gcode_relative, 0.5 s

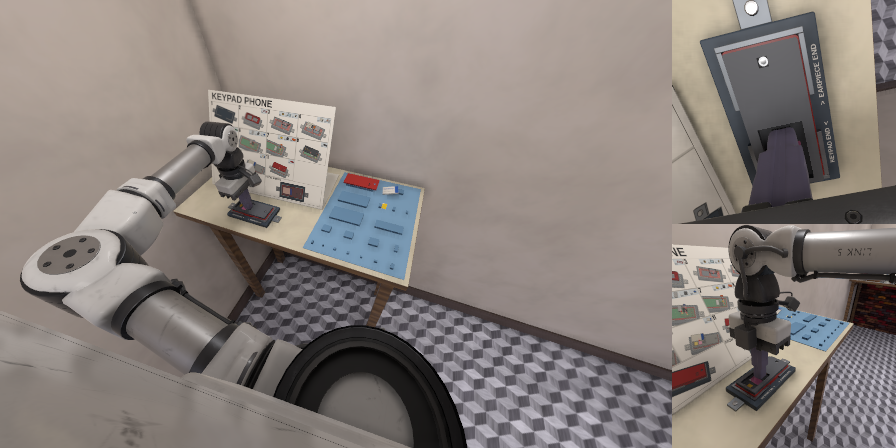R 650 419 32, 0 0 -100, -100 8 0, 0. Camera 245 21 530, 62 17 -77, 27 -96 0

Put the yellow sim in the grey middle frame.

G91 G1 X16.5 Y-75.3 Z28.7
